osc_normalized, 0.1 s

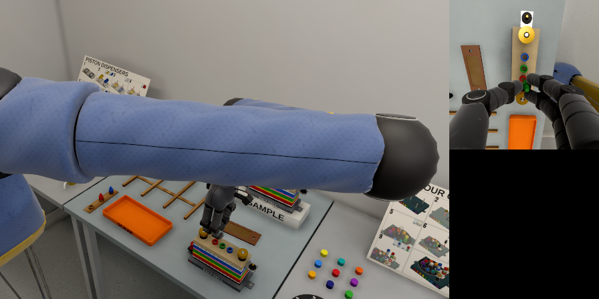R 524 -377 165, -3 1 -100, -100 1 3, 3, tips 0 -14 177, 15 13 179, -15 11 178. Base. Camera -131 -750 948, 72 41 -56, 54 -84 7

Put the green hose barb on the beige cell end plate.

[0.002, -0.022, -0.046, 0.000, 0.000, 0.000, 1.00, 0.000, 0.000, 0.000, 0.000, 0.000, 0.000, 0.000, 0.000, 0.000, 0.000, 0.000, 0.000]
